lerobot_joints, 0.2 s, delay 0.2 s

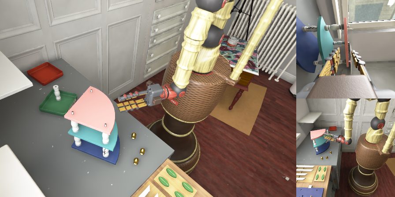R joints -10 3 74 104 32 -89 -89, 565 -52 994, 93 -37 -2, 1 -2 100, 42. Torso joints 247. Base. Camera 994 368 1628, -59 -41 -70, -67 73 14
{"j1.pos": -10.0, "j2.pos": 2.5, "j3.pos": 73.8, "j4.pos": 103.8, "j5.pos": 31.7, "j6.pos": -89.1, "j7.pos": -88.9, "grip.pos": 32, "t1.pos": 247.4, "forward.pos": 0.0, "left.pos": 0.0, "turn_left.pos": 0.0}

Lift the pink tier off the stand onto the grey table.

{"j1.pos": -9.7, "j2.pos": 7.0, "j3.pos": 69.4, "j4.pos": 105.0, "j5.pos": 31.8, "j6.pos": -91.1, "j7.pos": -89.0, "grip.pos": 32, "t1.pos": 247.4, "forward.pos": 0.0, "left.pos": 0.0, "turn_left.pos": 0.0}
